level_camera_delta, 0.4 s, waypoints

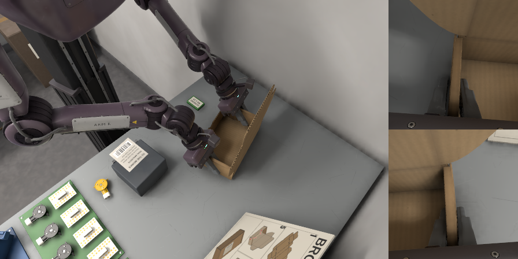R 59 727 322, 51 80 -31, -52 -1 -86, 10. L 167 725 502, 52 80 -31, -51 0 -86, 14. Base. Camera 749, -1 84 54, 100 2 0

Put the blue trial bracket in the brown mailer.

R488447507503500506526 L488449507504500506522 B500500500
